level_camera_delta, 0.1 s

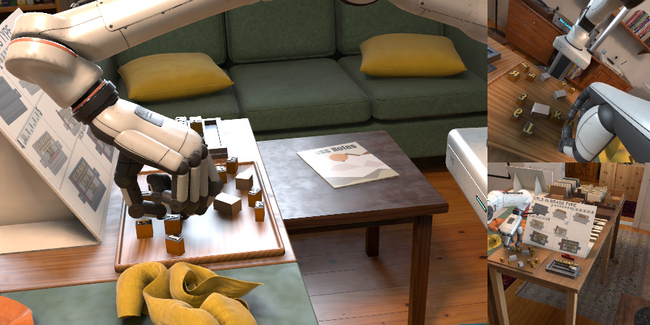R -123 452 835, 0 100 0, 100 0 -2, 5, tips 25 47 154, 25 85 156, 9 61 100, -14 57 89, -30 56 81. Camera 474, -2 40 91, 100 5 0

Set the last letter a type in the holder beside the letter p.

R500483500500500500495t501507498i501493497m500500496r500500497l501501497
